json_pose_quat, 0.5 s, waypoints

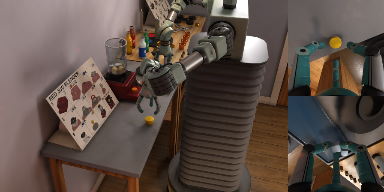R 374 -263 50, 0 0 -100, 34 -94 0, 23, tips 0 -21 146, 16 10 145, -16 10 145. L 348 272 90, 0 0 -100, 0 -100 0, 64, tips 0 40 146, 35 -20 147, -34 -20 146. Base. Camera 57 1598 1084, 20 -81 -56, -97 -23 0
{"right": {"position": [0.374, -0.263, 0.050], "rotation": [0.002, -0.985, -0.171, -0.001], "gripper": 0.023, "thumb": [0.000, -0.021, 0.146], "index": [0.016, 0.010, 0.145], "middle": [-0.016, 0.010, 0.145]}, "left": {"position": [0.348, 0.272, 0.090], "rotation": [0.001, -1.000, -0.002, 0.002], "gripper": 0.064, "thumb": [0.000, 0.040, 0.146], "index": [0.035, -0.020, 0.147], "middle": [-0.034, -0.020, 0.146]}, "base": [0.000, 0.000, 0.000]}

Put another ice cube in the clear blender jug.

{"right": {"position": [0.407, -0.219, 0.175], "rotation": [0.002, -0.985, -0.171, 0.000], "gripper": 0.008, "thumb": [0.000, -0.012, 0.142], "index": [0.009, 0.002, 0.141], "middle": [-0.009, 0.001, 0.141]}, "left": {"thumb": [0.000, 0.039, 0.146], "index": [0.034, -0.020, 0.146], "middle": [-0.035, -0.020, 0.146]}}
